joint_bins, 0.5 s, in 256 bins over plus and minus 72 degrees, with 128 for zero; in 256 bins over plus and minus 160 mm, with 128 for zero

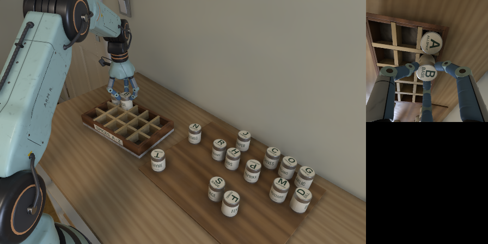R joints -39 47 71 -4 59 52, 487 390 99, 1 0 -100, 98 -20 1, 38, tips 0 -27 146, 23 13 146, -24 14 146. Torso joints 317. Base. Camera 26 -410 678, 54 57 -62, 73 -69 1

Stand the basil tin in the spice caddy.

128 131 129 128 124 128 41 128 128 128 128 128 128 128 128 128 128 128 128 128
